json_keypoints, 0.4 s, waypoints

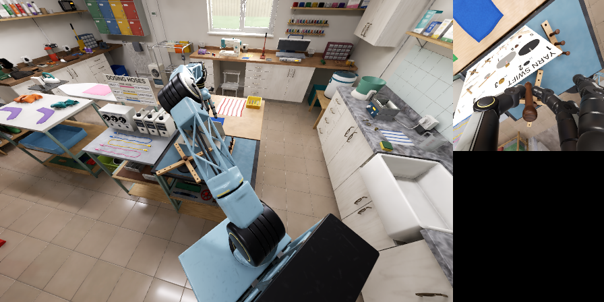R 842 -288 350, -7 -1 -100, -100 -3 7, 8, tips 0 -17 175, 30 94 177, 0 15 178, -30 94 176. Base. Camera 3 155 947, 54 -41 -73, -61 -79 0
{"arm": {"points": [849.9, -287.4, 469.6, 855.7, -287.9, 348.9, 827.6, -288.7, 350.8], "thumb": [0.0, -16.7, 175.4], "index": [30.3, 94.4, 176.5], "middle": [0.0, 14.8, 178.0], "ring": [-30.3, 94.1, 176.0]}, "base": [0.0, 0.0, 0.000]}

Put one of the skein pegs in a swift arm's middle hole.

{"arm": {"points": [894.4, -159.1, 407.4, 900.6, -158.3, 287.2, 880.6, -158.6, 287.8], "thumb": [0.0, -6.8, 171.0], "index": [30.3, 94.4, 176.6], "middle": [0.0, -3.0, 170.8], "ring": [-30.3, 94.1, 175.9]}}
